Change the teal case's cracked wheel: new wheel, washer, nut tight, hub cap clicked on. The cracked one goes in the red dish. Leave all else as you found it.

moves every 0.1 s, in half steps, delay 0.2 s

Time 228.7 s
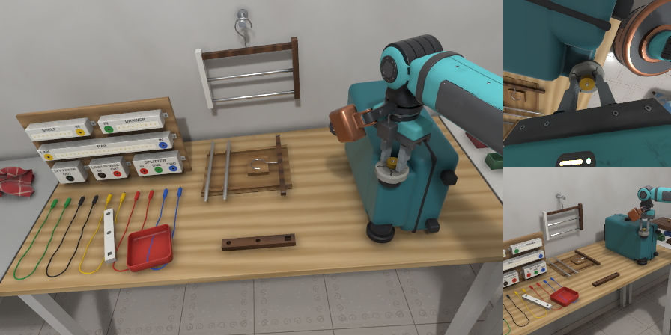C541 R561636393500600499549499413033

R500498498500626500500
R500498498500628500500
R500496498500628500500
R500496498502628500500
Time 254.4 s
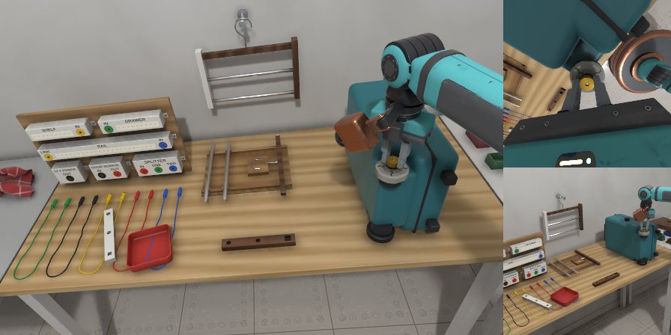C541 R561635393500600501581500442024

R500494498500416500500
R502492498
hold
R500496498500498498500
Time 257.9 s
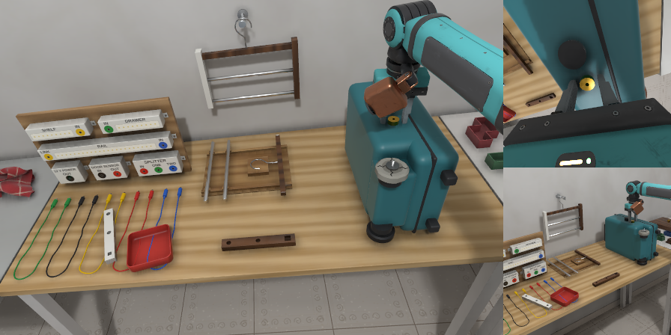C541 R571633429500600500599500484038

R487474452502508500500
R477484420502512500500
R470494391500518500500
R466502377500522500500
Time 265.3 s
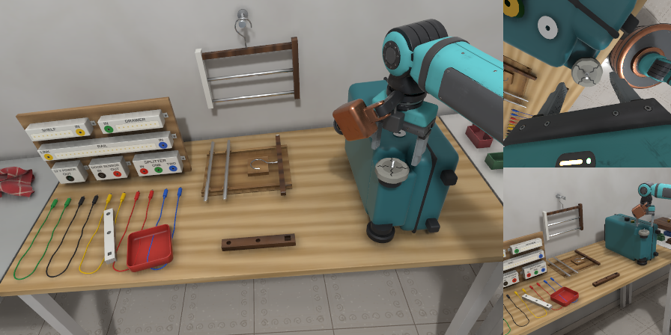C541 R561629393500600500570500429080

R500548498
R500558498
R500554498
R500538498
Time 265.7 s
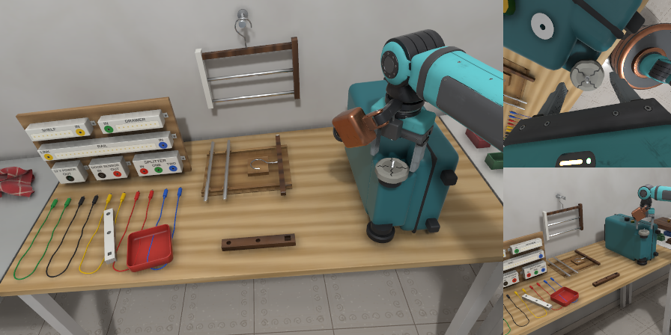C541 R561635393500600500570500429080

R502518498
hold
hold
R500498498500500500460
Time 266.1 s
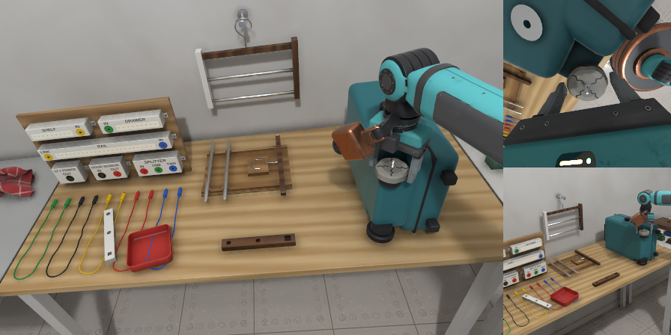C541 R561642393500600500570500429080

R500498498500500500460
R500498498500500500460
R500498498500500500490
R500496498500500500490
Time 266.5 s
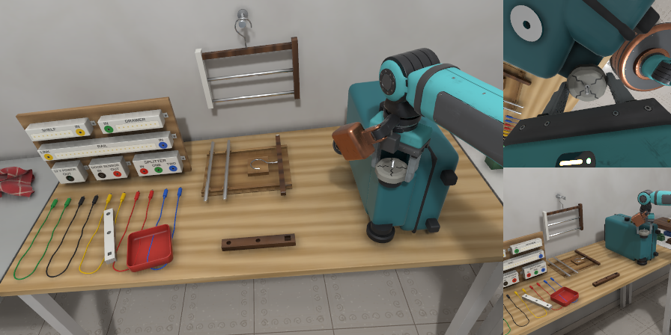C541 R561642393500600500570500429069

R500486498500500500490
R500470498
R500446498
R500430498
R500436498
R500452498
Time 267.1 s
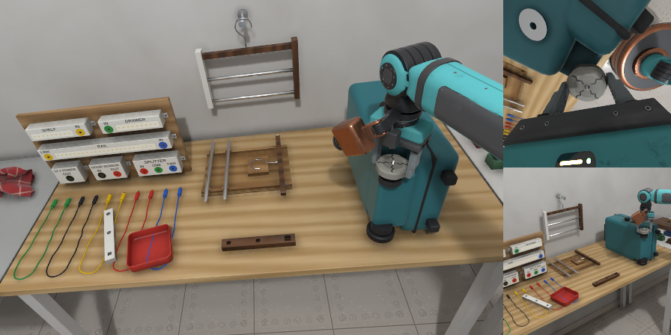C541 R561638394500600500570500429069

R500474498
hold
hold
hold
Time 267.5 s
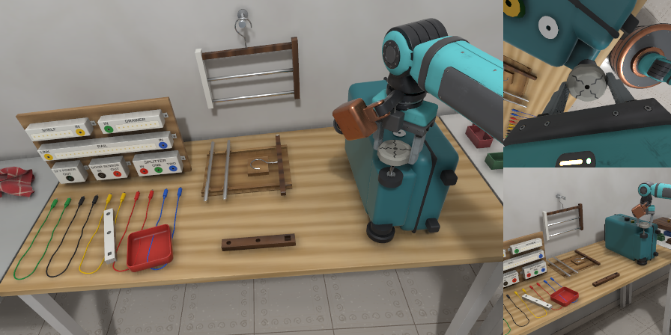C541 R561629393500600500570500429069

R490492498
R476488498
R444490499
R412498498
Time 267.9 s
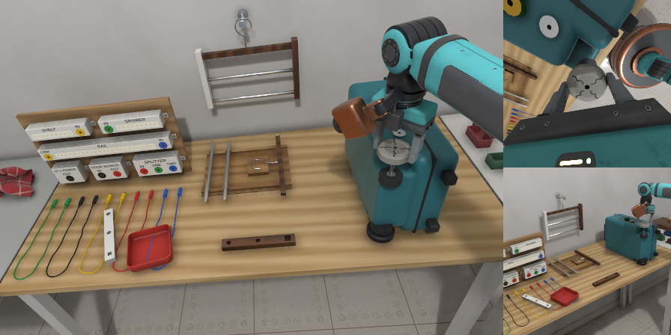C541 R560628393500600500570500429069

R382512500500502502500
R366522500
R358532499
R356540499
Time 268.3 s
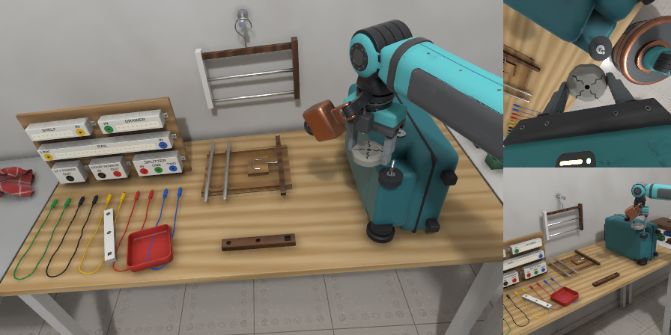C541 R544629394501600500570499428069

R356546497
R358550499
R360552499
R360552499
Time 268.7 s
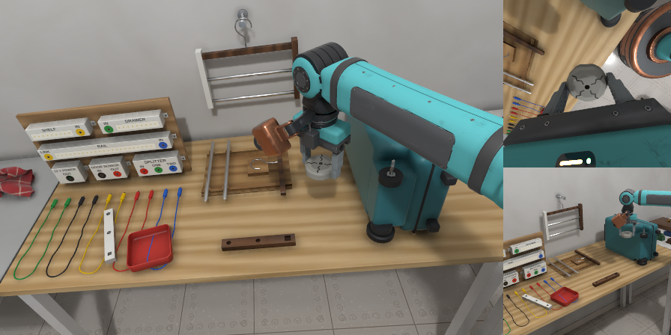C541 R519636394500600500570500428069

R360554499
R360554499
R362554501500498500500
R362554501
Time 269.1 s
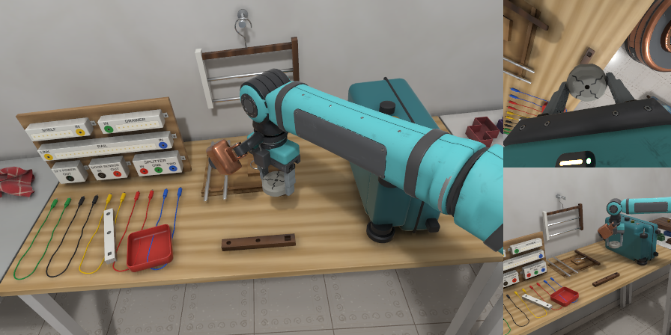C541 R494646394500600500570500428069

R362554501
R362554499
R362554499
R362552499
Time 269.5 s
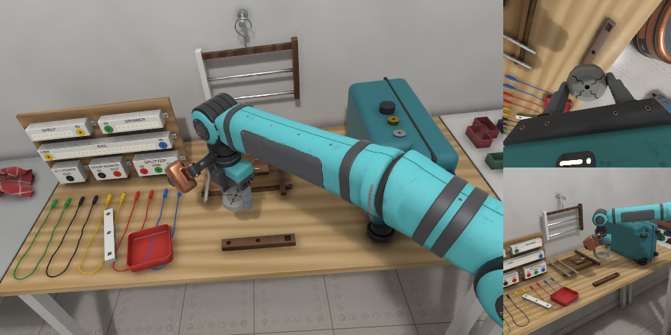C541 R469656395501600500570499429069

R362552501
R362552501
R364552501
R364552501
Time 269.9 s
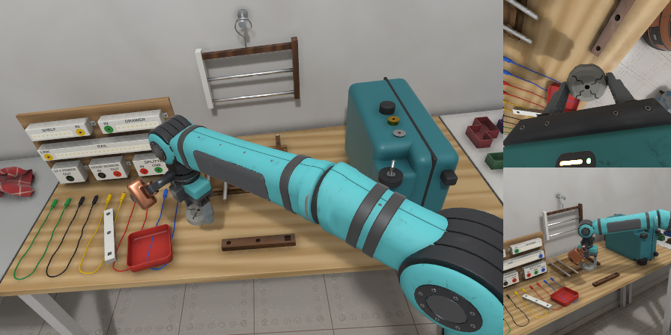C541 R444666395501600500570499429069

R366552500
R372552500
R388548500
R412540500
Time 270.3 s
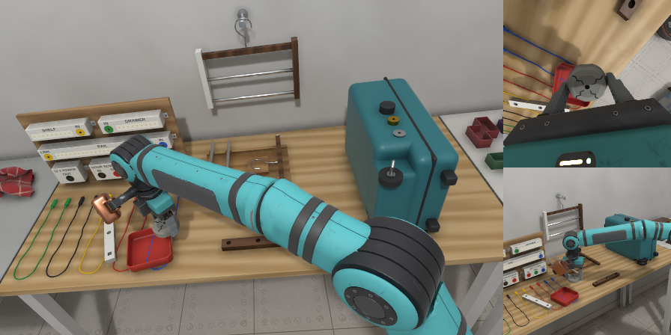C541 R419676395501600500570499429069

R440530499
R466522499
R486512500
hold
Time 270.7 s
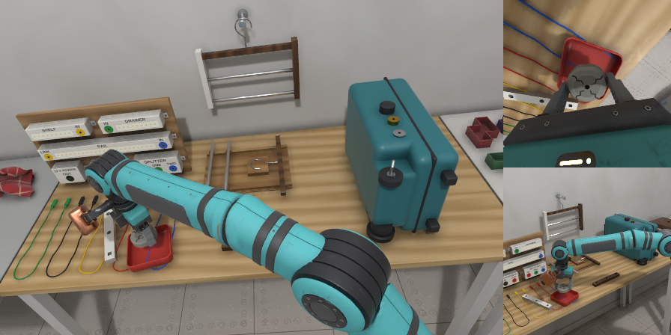C541 R404683395501600500570499429069

hold
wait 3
R504496500
R506494500
hold
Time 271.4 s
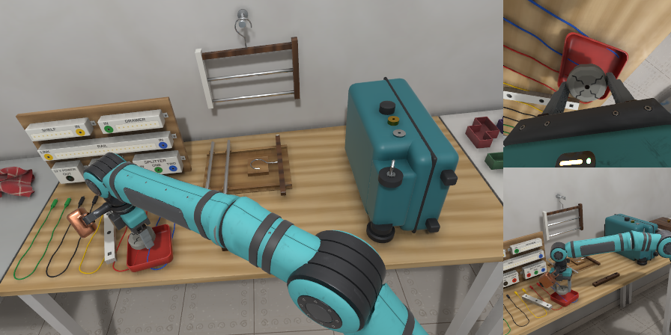C541 R402685395500600500570500429069

hold
hold
hold
R504504498
R508514496
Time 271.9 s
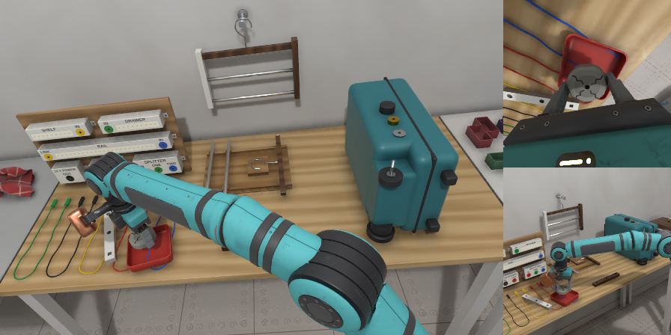C541 R403685395500600500570500429069

R510530494
R510540494
R508544496
R506540498
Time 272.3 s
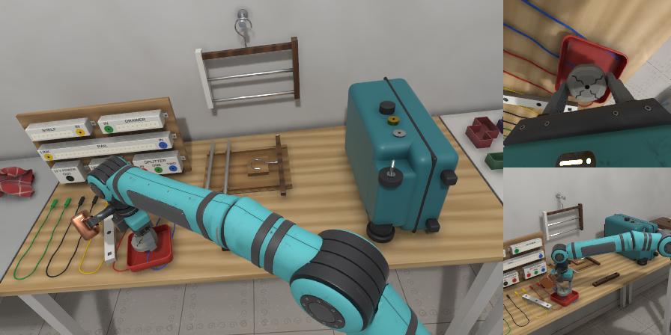C541 R404688395500600500570500429069

R504528500
R502518500
R502508498
hold
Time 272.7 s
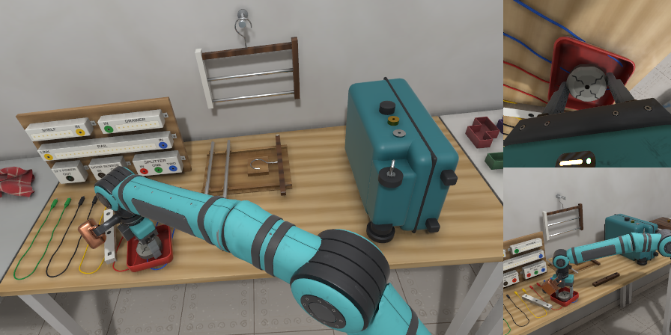C541 R405696395501600500570499429069

hold
hold
R502498500500498500511
hold
hold
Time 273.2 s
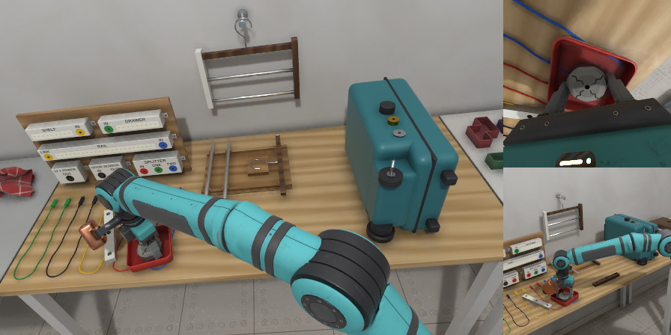C541 R405696395500600500570500429069

hold
R502494498
R502484498
R504468500500502500500
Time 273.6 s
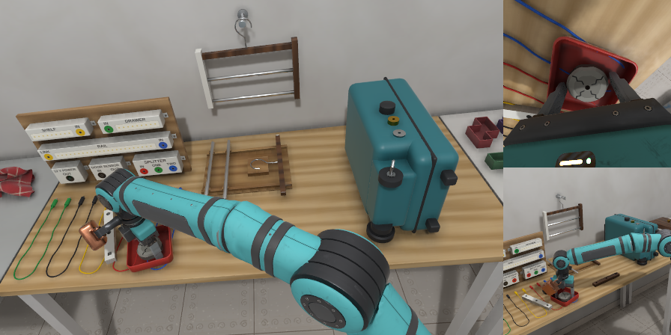C541 R404697395500600500571500430080

R514440502500506500500
R528416509500512502500
R556400517500524502500
R582396526500536500508
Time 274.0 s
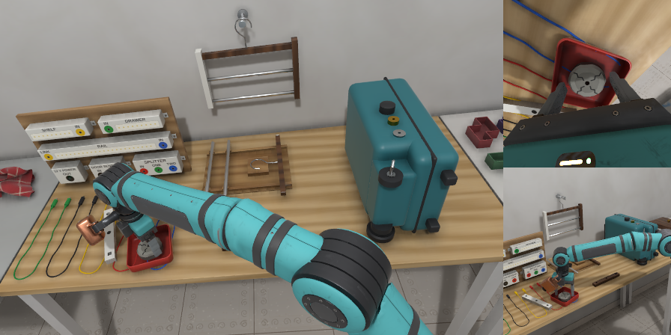C541 R405691395500600500570500428080

R605408532500546500500
R617422536500550500500
R627434540500554500500
R629442542500554500500
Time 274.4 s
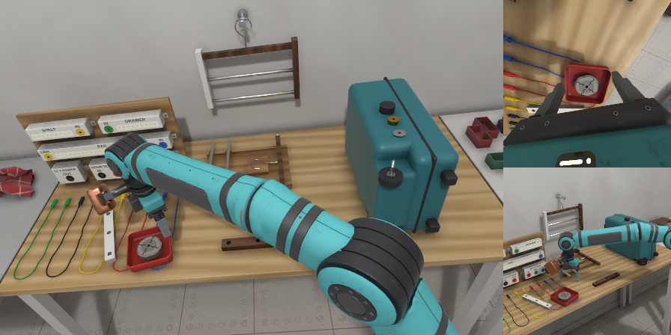C541 R420674400500600500552500414088

R631446542500554498500
R633446542502552498500
R633446542502552498500
R633446542502550500500
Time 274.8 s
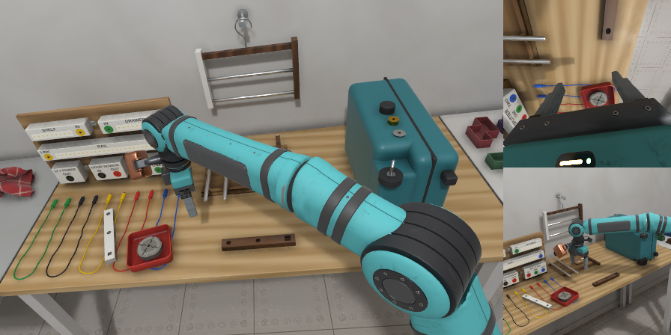C541 R442664407500600499521500402088

R633448542500548500500
R633448544500546500500
R631448544500546500500
R631446544500544498500
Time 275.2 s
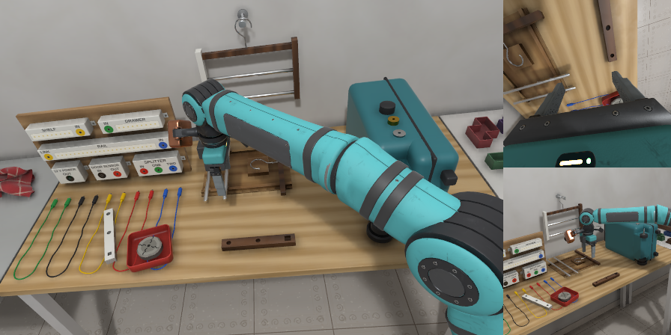C541 R466655415500600500490500401088

R633446542500542498500
R633446544500540498500
R633448544502538500500
R633448544502538500500
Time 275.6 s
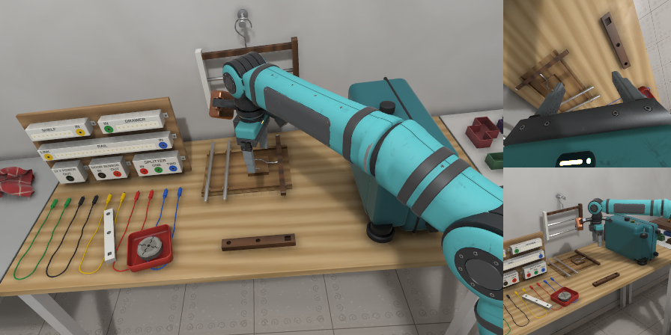C541 R489646423500600499463499407088

R633450542500536498500
R633450544500534498500
R633452544500532498500
R633454544502530500500
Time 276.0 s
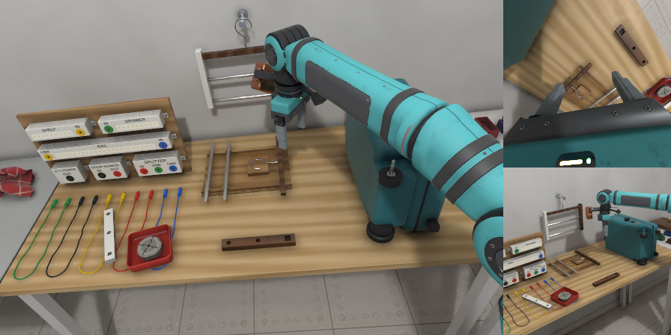C541 R512637431500600500443499418088

R635456544500526500500
R635460544500524498500
R635464544500522498500
R635466544500518498500
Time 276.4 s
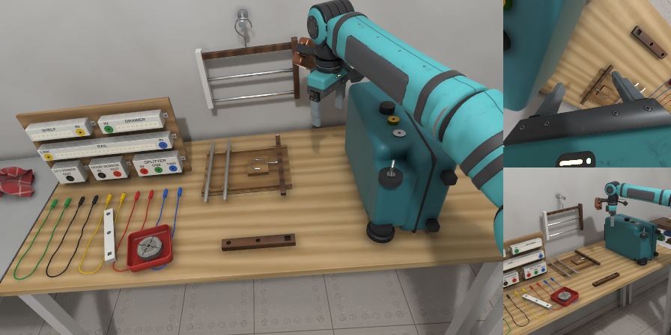C541 R536630439499600500429499430088

R637470545502514498500
R637476545500512498500
R637482545
R637488545500506500500
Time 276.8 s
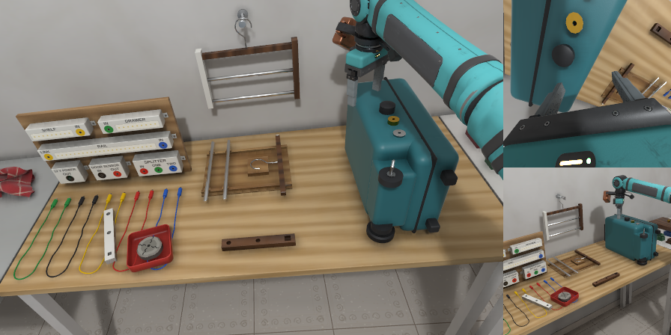C541 R560624448500600500421500438088

R637496545
R639502543502498498500
R637510543502494498500
R637518543500492498500
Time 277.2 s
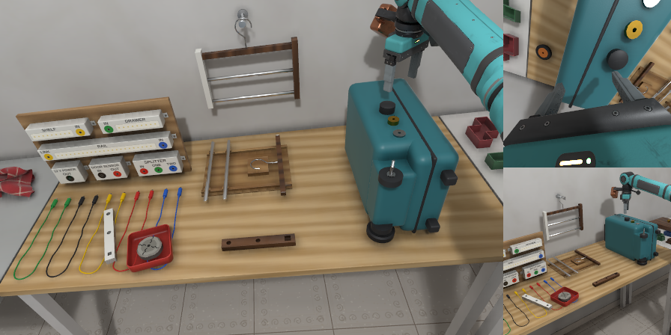C541 R585623456499600500419499441088

R633522540500490498500
R625528538500488498500
R607528532500488498500
R586528526500490500500
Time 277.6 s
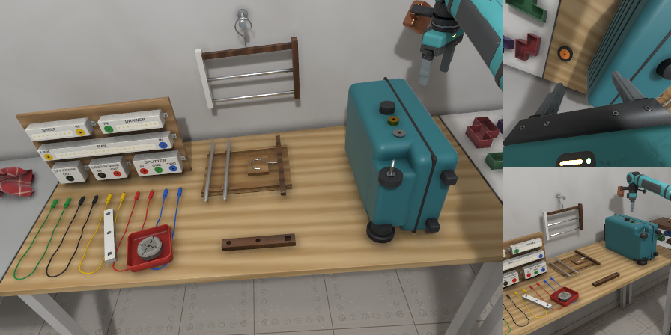C541 R606626463499600500422499438088

R558524517500492500500
R534518509
R514512502
R504504498
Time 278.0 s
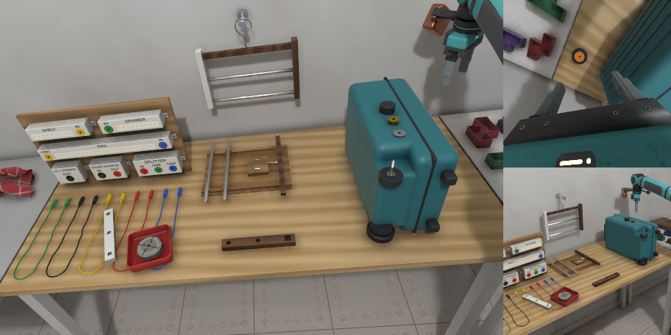C541 R624632469499600500426499432088

hold
R500496496
hold
hold
hold
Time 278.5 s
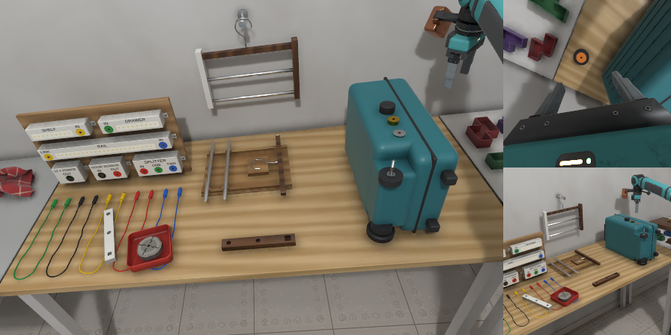C541 R625633469500600500427499432088

R496496496
R494496496
hold
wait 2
R500508498
